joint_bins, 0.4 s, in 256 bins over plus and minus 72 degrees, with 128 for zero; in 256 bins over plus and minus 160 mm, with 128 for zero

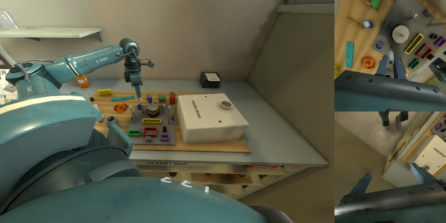R joints 153 27 -121 86 -37 100 -132, 392 -142 434, 0 0 -100, 0 100 0, 110. L joints 105 92 -97 106 -89 98 -15, 352 487 161, 0 1 -100, -49 -87 0, 18. Torso joints 498. Base. Head 42 43. Camera 91 55 484, 54 49 -68, 67 -74 0

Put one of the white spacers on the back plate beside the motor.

128 128 128 128 128 128 128 255 127 128 127 128 128 126 129 27 128 128 128 128 128 128
